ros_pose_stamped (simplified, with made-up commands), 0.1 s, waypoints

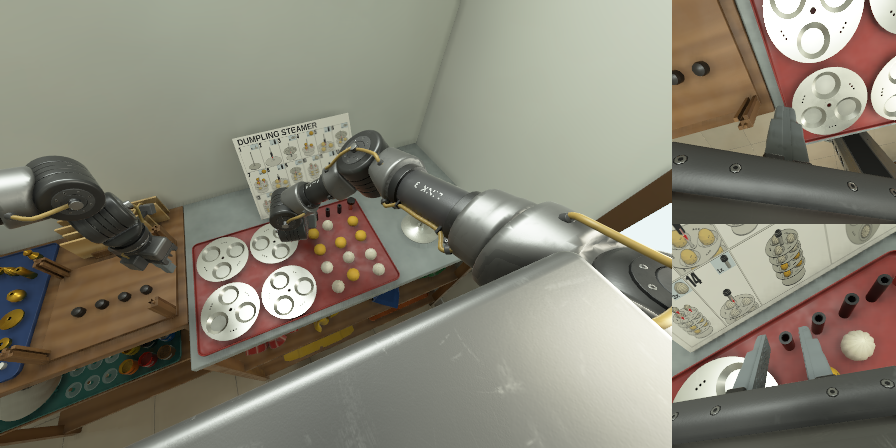R 645 -110 72, 69 -25 -68, -34 -94 0, 33. L 522 267 186, -1 0 -100, -50 -87 1, 0. Base. Head -22 54. Camera 118 -27 745, 54 -22 -81, -37 -93 0
right_pose: {position: {x: 0.6447, y: -0.1099, z: 0.0725}, orientation: {x: 0.904, y: -0.159, z: 0.392, w: 0.070}}
right_gripper: {position: 0.0333}
left_pose: {position: {x: 0.5221, y: 0.2672, z: 0.1864}, orientation: {x: 0.966, y: -0.258, z: -0.002, w: 0.002}}
left_gripper: {position: 0.0000}
base: {forward: 0.0000, left: 0.0000, turn_left: 0.000}
head: {pan: -0.382, tilt: 0.948}

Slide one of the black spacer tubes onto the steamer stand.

right_pose: {position: {x: 0.6451, y: -0.1093, z: 0.0723}, orientation: {x: 0.904, y: -0.158, z: 0.390, w: 0.069}}
left_pose: {position: {x: 0.5213, y: 0.2678, z: 0.1861}, orientation: {x: 0.966, y: -0.258, z: -0.002, w: 0.002}}
left_gripper: {position: 0.0005}
base: {forward: -0.0003, left: 0.0000, turn_left: 0.000}
head: {pan: -0.395, tilt: 0.944}
